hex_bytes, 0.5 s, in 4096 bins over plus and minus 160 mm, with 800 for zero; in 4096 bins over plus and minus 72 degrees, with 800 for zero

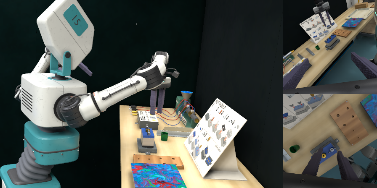R 104 387 1545, 0 100 0, -65 0 -76, 44. L -311 294 1827, 77 48 -43, -57 22 -79, 128. Base. Camera 1493, 2 19 98, 100 -8 0

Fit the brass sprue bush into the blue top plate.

done
